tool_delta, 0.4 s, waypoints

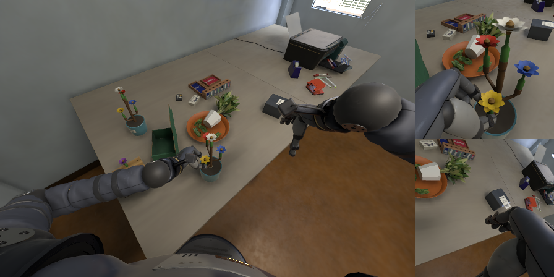R 236 354 290, 0 100 0, 12 0 99, 96, tips 15 -12 123, 21 106 124, 4 106 125, -13 107 122, -28 104 102. L -16 534 299, 60 80 5, 7 1 -100, 1, tips 16 -34 124, 17 -55 126, 7 -46 63, -10 -43 56, -22 -42 50. Base. Camera 682, 0 79 62, 100 0 0

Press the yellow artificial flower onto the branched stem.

R500501500 L500500499500499500510t500510500i499489500m500501501r500501502l501501502 B500500500
